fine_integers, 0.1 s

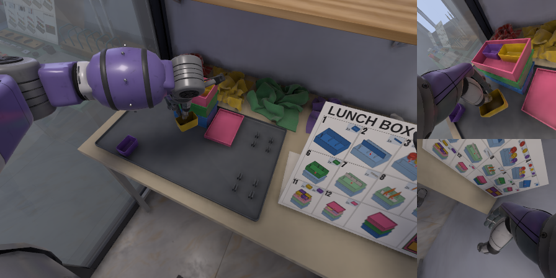R 261 -273 281, -79 -26 -55, 60 -48 -64, 46, tips 15 16 124, 21 78 125, 4 78 125, -12 79 122. L 492 275 110, -4 -6 -100, -56 -83 7, 0, tips 15 -40 124, 24 -52 125, 7 -53 126, -10 -41 57. Base. Head 24 54. Camera 136 30 566, 54 24 -81, 41 -91 0
26089,-27254,28102,-21189,-14327,13166,4631,1512,1637,12382,2097,7765,12539,407,7770,12505,-1242,7857,12176,49224,27475,11032,29430,-8990,-269,0,1470,-3957,12407,2440,-5230,12544,685,-5253,12571,-977,-4117,5715,0,0,0,4188,9429

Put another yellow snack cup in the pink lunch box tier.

26069,-27269,28122,-21194,-14334,13158,4605,1505,1668,12435,2094,7784,12541,404,7764,12509,-1247,7871,12170,49220,27474,14332,29414,-8999,-306,0,1668,-5644,11727,2211,-4441,12235,575,-4453,12113,-975,-4121,5700,4,-5,1,4188,9419
